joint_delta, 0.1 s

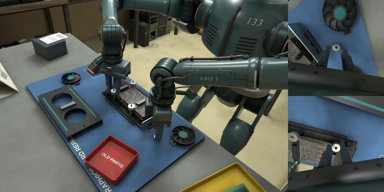R joints 97 49 -99 104 -86 85 30, 459 -219 68, 0 0 -100, 41 -91 0, 22. L joints 104 12 -111 86 105 -73 25, 470 12 49, 0 1 -100, 70 71 0, 30. Torso joints 300. Base. Camera 833 283 544, -57 -53 -63, -71 70 5

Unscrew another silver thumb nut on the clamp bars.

R507497495497505502202478 L495505524502488479212500 T499
